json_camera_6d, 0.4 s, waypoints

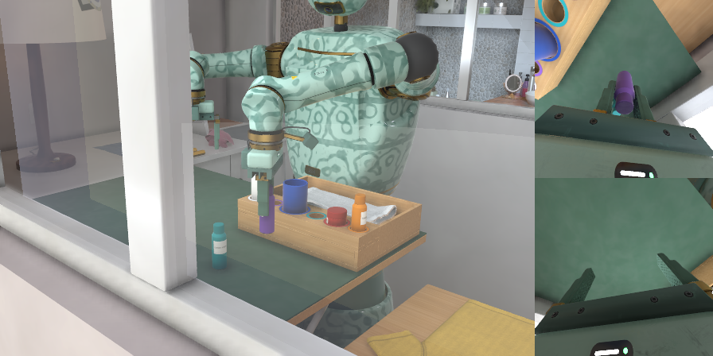R -201 -91 1524, 0 95 30, 100 -2 9, 110. L -3 55 1087, 0 95 30, -21 29 -93, 29. Base. Camera 517, 1 -95 -30
{"right": {"position": [-0.201, -0.091, 1.524], "rotation": [-0.091, -0.296, 0.951, 0.996, -0.023, 0.089], "gripper": 0.110}, "left": {"position": [-0.003, 0.055, 1.087], "rotation": [0.977, 0.067, -0.201, -0.212, 0.292, -0.933], "gripper": 0.029}, "base": [0.000, 0.000, 0.000]}

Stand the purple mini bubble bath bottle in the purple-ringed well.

{"right": {"position": [-0.201, -0.091, 1.524], "rotation": [-0.091, -0.296, 0.951, 0.996, -0.022, 0.089], "gripper": 0.110}, "left": {"position": [-0.001, -0.016, 1.236], "rotation": [0.978, 0.063, -0.199, -0.209, 0.297, -0.932], "gripper": 0.026}, "base": [0.000, 0.000, 0.000]}
